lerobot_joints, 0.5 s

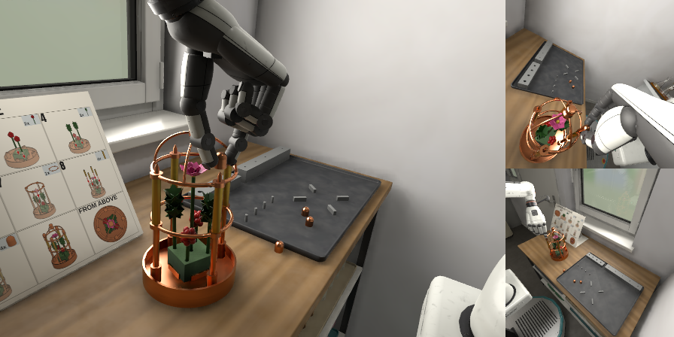R joints -26 11 96 -68 127 96, 486 96 249, 0 1 -100, -41 -91 -1, 3, tips 21 48 176, 23 82 178, 9 64 89, -15 60 80, -31 60 72. Torso joints 466. Base. Camera 228 486 412, 44 -82 -36, -86 -50 11
{"j1.pos": -25.7, "j2.pos": 11.4, "j3.pos": 95.7, "j4.pos": -67.6, "j5.pos": 126.9, "j6.pos": 95.8, "grip.pos": 2, "thumb_x.pos": 20.9, "thumb_y.pos": 48.5, "thumb_z.pos": 176.0, "index_x.pos": 23.4, "index_y.pos": 81.5, "index_z.pos": 177.8, "middle_x.pos": 9.3, "middle_y.pos": 63.9, "middle_z.pos": 89.5, "ring_x.pos": -14.5, "ring_y.pos": 60.1, "ring_z.pos": 79.9, "little_x.pos": -31.3, "little_y.pos": 59.6, "little_z.pos": 72.3, "t1.pos": 466.1, "forward.pos": 0.0, "left.pos": 0.0, "turn_left.pos": 0.0}

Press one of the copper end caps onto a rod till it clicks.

{"j1.pos": -25.7, "j2.pos": 11.6, "j3.pos": 96.9, "j4.pos": -66.0, "j5.pos": 124.4, "j6.pos": 97.9, "grip.pos": 0, "thumb_x.pos": 25.0, "thumb_y.pos": 69.6, "thumb_z.pos": 170.0, "index_x.pos": 25.4, "index_y.pos": 62.6, "index_z.pos": 170.8, "middle_x.pos": 9.3, "middle_y.pos": 63.9, "middle_z.pos": 89.3, "ring_x.pos": -14.5, "ring_y.pos": 61.1, "ring_z.pos": 78.9, "little_x.pos": -30.7, "little_y.pos": 59.5, "little_z.pos": 72.1, "t1.pos": 466.1, "forward.pos": 0.1, "left.pos": -0.2, "turn_left.pos": 0.0}
